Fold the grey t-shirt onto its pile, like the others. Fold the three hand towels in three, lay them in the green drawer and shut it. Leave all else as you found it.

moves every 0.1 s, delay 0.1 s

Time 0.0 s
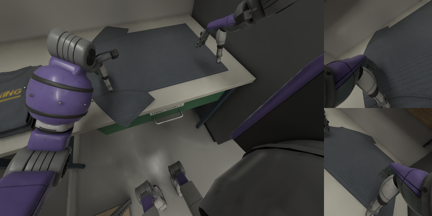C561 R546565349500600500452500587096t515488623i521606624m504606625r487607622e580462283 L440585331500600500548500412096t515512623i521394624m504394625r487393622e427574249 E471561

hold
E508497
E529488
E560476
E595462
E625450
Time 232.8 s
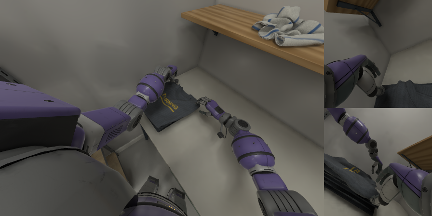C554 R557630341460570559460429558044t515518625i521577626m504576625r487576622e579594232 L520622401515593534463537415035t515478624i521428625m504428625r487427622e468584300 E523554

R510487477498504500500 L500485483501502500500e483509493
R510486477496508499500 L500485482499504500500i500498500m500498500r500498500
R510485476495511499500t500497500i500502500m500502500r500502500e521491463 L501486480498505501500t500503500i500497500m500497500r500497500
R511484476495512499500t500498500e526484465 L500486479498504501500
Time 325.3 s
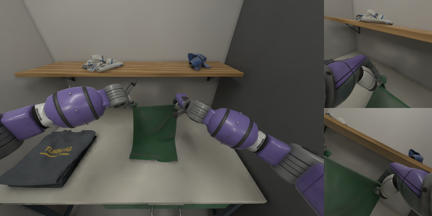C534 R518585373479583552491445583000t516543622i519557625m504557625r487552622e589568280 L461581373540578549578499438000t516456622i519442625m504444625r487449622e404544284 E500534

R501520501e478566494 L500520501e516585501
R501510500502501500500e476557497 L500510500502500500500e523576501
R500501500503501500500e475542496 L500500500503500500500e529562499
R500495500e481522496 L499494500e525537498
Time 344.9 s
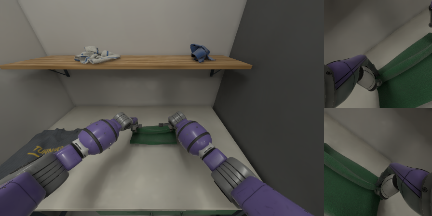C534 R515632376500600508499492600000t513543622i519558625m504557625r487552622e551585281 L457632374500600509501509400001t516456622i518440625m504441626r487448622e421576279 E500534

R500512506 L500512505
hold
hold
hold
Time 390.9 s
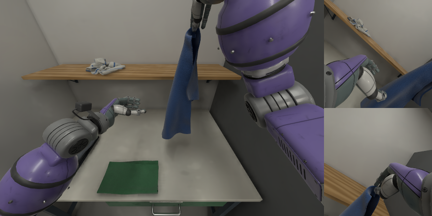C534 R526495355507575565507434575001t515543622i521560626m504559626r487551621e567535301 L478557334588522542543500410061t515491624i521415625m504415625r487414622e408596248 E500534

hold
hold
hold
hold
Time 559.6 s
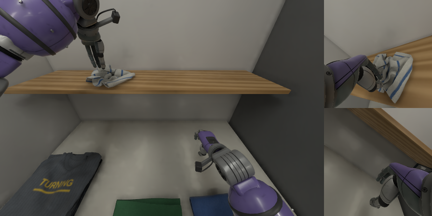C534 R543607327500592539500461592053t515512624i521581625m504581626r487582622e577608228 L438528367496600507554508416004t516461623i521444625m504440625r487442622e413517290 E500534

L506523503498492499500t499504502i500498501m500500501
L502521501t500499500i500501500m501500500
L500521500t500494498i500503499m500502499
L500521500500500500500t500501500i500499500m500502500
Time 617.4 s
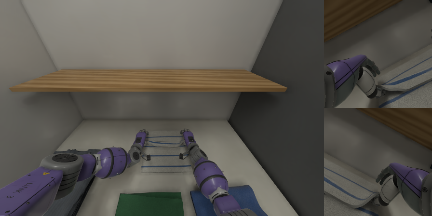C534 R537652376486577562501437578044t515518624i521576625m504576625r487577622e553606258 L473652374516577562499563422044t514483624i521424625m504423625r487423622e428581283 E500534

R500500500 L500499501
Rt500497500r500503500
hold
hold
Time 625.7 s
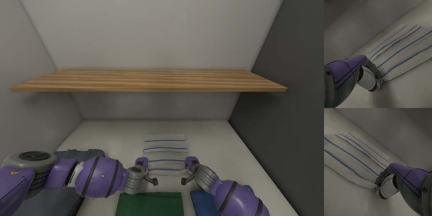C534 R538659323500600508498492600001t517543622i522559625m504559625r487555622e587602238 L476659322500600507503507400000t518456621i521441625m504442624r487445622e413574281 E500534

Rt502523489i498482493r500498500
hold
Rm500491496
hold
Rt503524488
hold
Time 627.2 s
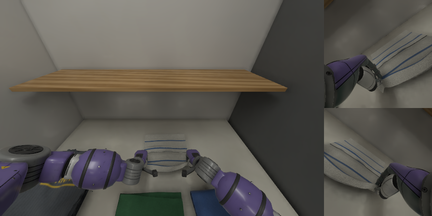C534 R538648329500599511498489599000t516543622i519559625m504557625r487553622e589600241 L476648328500599511503511401000t518455621i522442625m504446623r487446622e411569282 E500534

R499477525504500500500i501481492 L499477525504500500500t501478489m501505498r500502500
R499483525503500500500 L499483525503500500500
R499487526503500500500 L499487526503500500500i499519492e505491508
R500491526503500500500r500499500 L500491526502500500500m501506498
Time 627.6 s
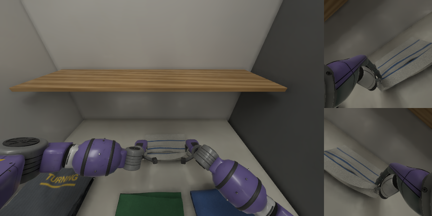C534 R537639339500599515498485599000t517543622i521559626m504557625r487553622e587599248 L476639339500599515503515401000t517455622i521441626m504446623r487448622e411565285 E500534

R500494525 L500494526502500500500
R500495525502500500500e494495518 L500495526503500500500
R499496525503500500500 L499497525503500500500t502478489i500520492
R499499527503500500500 L499499527503500500500
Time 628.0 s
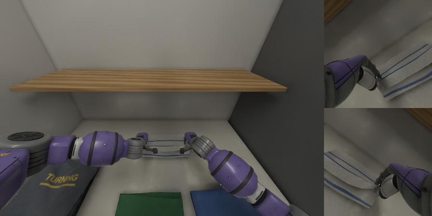C534 R537636349500598518498482598000t517543622i521559626m504557625r487552622e584598255 L476636349500598519502519402000t517455622i520441626m504446624r487448622e413562287 E500534

R499503528503500500500 L500502527503500500500
R500507528503500500500 L499507528503500500500t501477489m500506497r500501500e514502507
R500511529503500500500 L499511529503500500500
R500513527503500500500 L499513528503500500500m500503499r500502500
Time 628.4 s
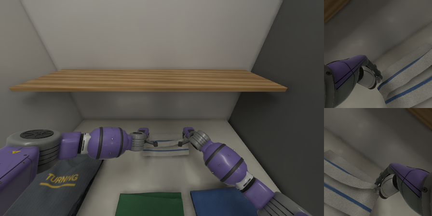C534 R537638361500598522498478598000t517543622i521559626m504557625r487552622e579597262 L476638361500598522502522403000t516448619i523444625m504450622r487449622e418563290 E500534

R499514525503500500500 L500515524503500500500
R499515521503500501500m500491496 L500515521503500500500i497518493
R499515519503500501500 L500515518t503484491i497518492m500504498r500499500
R500516516503500500500 L499516517502500500500
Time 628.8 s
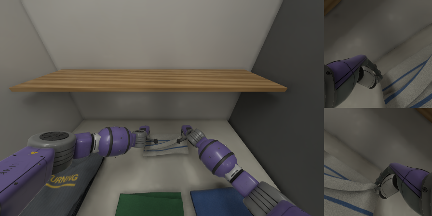C534 R537644371499597525498475597000t517543622i521559626m504557625r487552622e573596268 L475644371500597526502526403000t516448619i524445625m504450623r487450622e425566291 E500534

R500517515m501491496 L499517515503500500500
R500519513502500500500t502524488 L500519513i495511495
R500519512502500500500 L501519511502500500500t501494497i496505498m501502499
R500516508502500500500 L500516508502500500500t500502501i497501500m501500501
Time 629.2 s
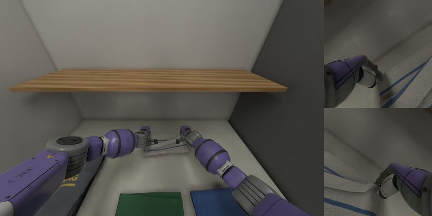C534 R537651377499596528498472596000t517543622i521559626m504557625r487552622e567595272 L475651377500596528502528404000t515444618i523451623m504450623r487449622e433572291 E500534

Lt500511504i499498502m500498502
Lt499513504i500497502m500498502
R500500499 Lt499512503
Lt499511503i501498502
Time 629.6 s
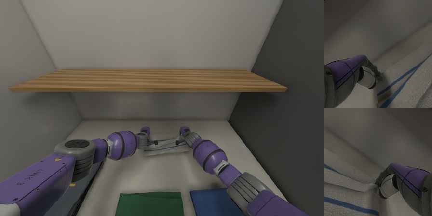C534 R537654379499596530498470595000t517543622i521559626m504557625r487552622e563594274 L475654379500596529502529404000t514446618i523449625m504450624r487449622e437575291 E500534

Lt498511503
L501499499500499500500t498511503i501497502
L502490494499498500500e493490504
L504480489497496500500t497510502i502494501
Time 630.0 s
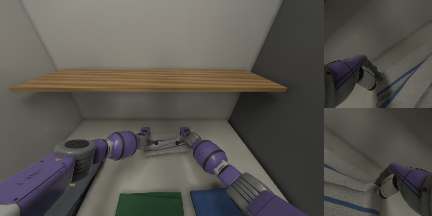C534 R537654379499596530498470596000t517543622i521559626m504557625r487552622e563594274 L476654378500596529503529404000t515448617i524449626m504451623r487449622e437575291 E500534

L505478485496495500500t497512502i502493501m499495502r500499500
L506485480496495500500t496513503i502492502m499493503r500497500
L506494476t496516504i502491502m499492503r500495500
L508498471t496514503
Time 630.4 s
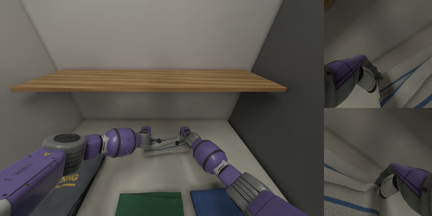C534 R537654379499596529498471596000t517543622i521559626m504557625r487552622e563594274 L478646371498597525509525404000t513456618i525446627m503448625r487447622e431569292 E500534

L507502471t499506501i501496500
L506504476t501501502i500495501e493502497
L503508485t502499502i500497501m501500500
L502512493i498498500
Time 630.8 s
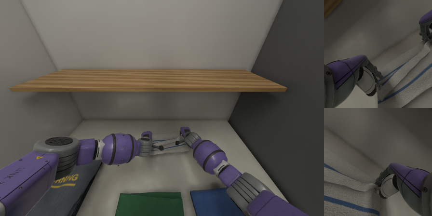C534 R537654379499596529498471596000t517543622i521559626m504557625r487552622e563594274 L480647361498597525509525404007t511465621i525443627m503444626r487444622e427570290 E500534

L501517497t502498501
L501520499
L500514499t501499501i499501499
Lt501499501i499501499
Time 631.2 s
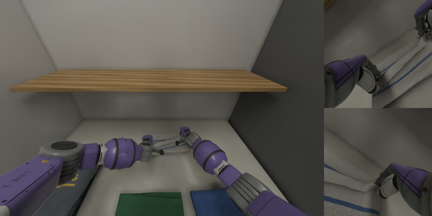C534 R537654379499596529498471596000t517543622i521559626m504557625r487552622e563595274 L481654359498597525509525404005t513463623i523442627m504444626r487444622e429574289 E500534

Lt501502500i499508498m500502499r500504500
L500501500t502497499i498510497m500504498r500509500
Lt502494498i498510497m500504498
Lt502495499
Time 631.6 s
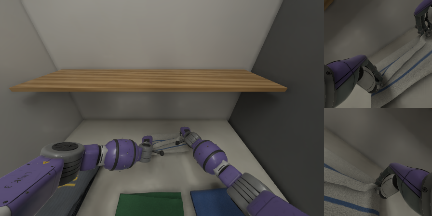C534 R537654379499596530498470596000t517543622i521559626m504557625r487552622e563595274 L480655359498597525509525404000t515463623i521451625m504446625r487449622e429575289 E500534

hold
Lt501498499i500502499
Rt501520491i499483494m501492497r500501500 L500500502t501499500
R500499500501500500500t500508497i499491497m500496498r500504500 L500500505i500502500m500500501
R500499501502500500500t498494501i499499499m500502499r500508500 L499500507
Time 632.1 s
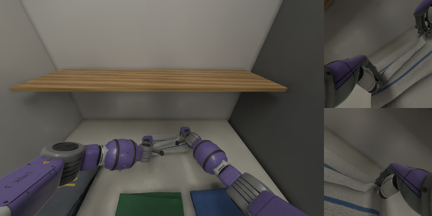C534 R537654379499596530498470595000t517543623i522559626m504557625r487552622e563595274 L480655360498597525509525404000t515462623i521451624m504448624r487453622e429575289 E500534

R500499501502500500500t498493502i499499500m500501500r500505500 L499500507t501499500
R500499502502500500500t498487502i500504500m500505500r500508500 L499500508t501500500m500501500
R500499502502500500500t498492502i500502500m500502501r500502500 L500500508
R500500502502500500500t499491500i500506499m500506500r500507500 L499500508t500500501i500501500
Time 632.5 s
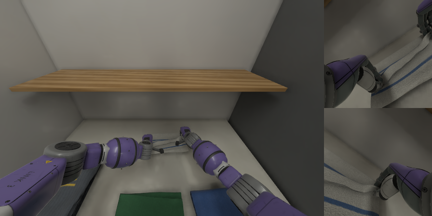C534 R537653380499595532497468595012t515534625i521560626m504560625r487560622e563595273 L480655363498597525509525404000t515463623i521452625m504448625r487453622e431575289 E500534

R500500503502500500500t500501500i500500499m501500500r500501500 L499500509t500501501
R500499503502500500500t501497499i500505500m500505499r500506500 L499500509
R500499504502500500500t501500500i500501501m500501500r500501500 L499500509t501499500
R500499504502500500500t500494500i500507501m500507500r500506500 L499500509e507497504
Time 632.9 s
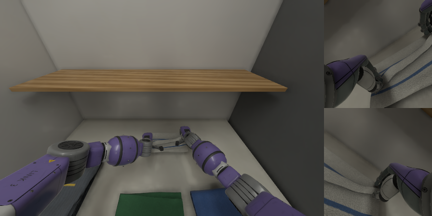C534 R537653381499594535497465594019t515530624i521564625m504564625r487565622e562595273 L480655366498597525509525404000t514464624i521453625m504449625r487453622e433575290 E500534

R500499504502500500500t500494500i500506500m500506500r500506500 L499500510
R500499503502500500500e503497503 L499500508
Re509493506
Re512490508
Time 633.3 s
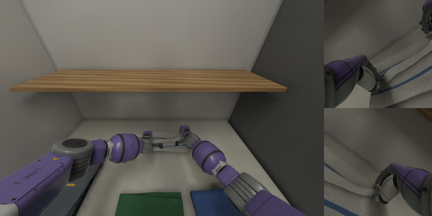C534 R536653382499593537497463593031t515524624i521570625m504570625r487571622e561595274 L480655369498597525509525404000t515464624i521453625m504449625r487453622e435574291 E500534

Re512489508
R500500500e511488509
Re510488510
Re509487510
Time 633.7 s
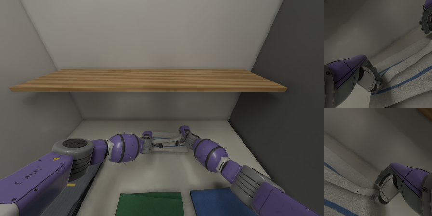C534 R537653382499593538497462593032t515523624i521570625m504571625r487571622e566591277 L480655370498597525509525404000t515464624i521453625m504449625r487453622e435574291 E500534

Re508486510
Re507485511
Rt500499500i500501500m500501500r500501500e505486511
R500500501500500500500t500497500i500503500m500503500r500502500 L500501503
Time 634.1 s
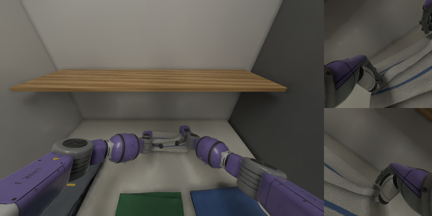C534 R536653382499593538498462593032t515523624i521570625m504571625r487571622e569585282 L479655370498597525509525404000t515464624i521453625m504449625r487453622e435574291 E500534

R500500503501500500500 L500500507
R500500505502500500500 L499500510
R500499506503500500500r500501500 L499500511
R500499508504500501500 L499500511
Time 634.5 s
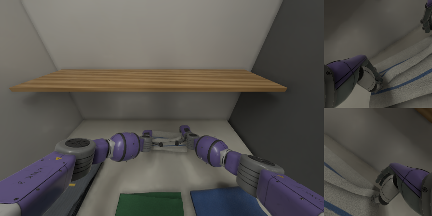C534 R537653384499592540498460592038t515521624i521573625m504573625r487573622e569583283 L479655373498597525509525404000t515464624i521453625m504449625r487453622e437574291 E500534

R499500509504500501500 L499500512
R500500511504500500500 L499500514
R500500512504500500500 L499500514
R500499512504500500500e480497507 L499500514
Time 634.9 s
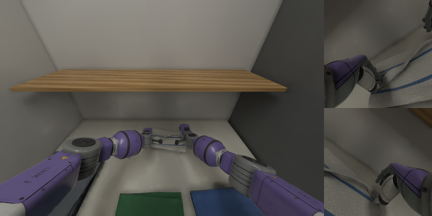C534 R537652388499590545498455590038t515521624i521573625m504573625r487574622e564585284 L479655378498597525509525404000t515464624i521453625m504449625r487453622e441574292 E500534

R499500511503500500500e479495508 L499501514
R500498511504500500500 L499501513
R500500509503500500500 L499501512
R499500506503501500500 L499499512
